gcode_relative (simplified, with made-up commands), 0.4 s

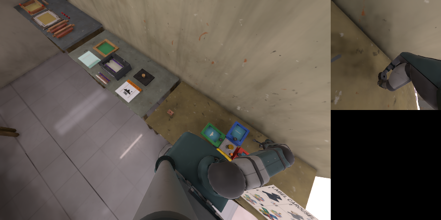R 599 -396 843, -7 -27 -96, 96 -28 0, 11, tips 15 28 124, 15 65 125, 7 45 63. Base. Camera -18 210 1877, 27 24 -93, 66 -75 0

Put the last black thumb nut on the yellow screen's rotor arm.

G91 G1 X0.1 Y0.1 Z28.9 A0.0 B0.0 C0.0 S0.0
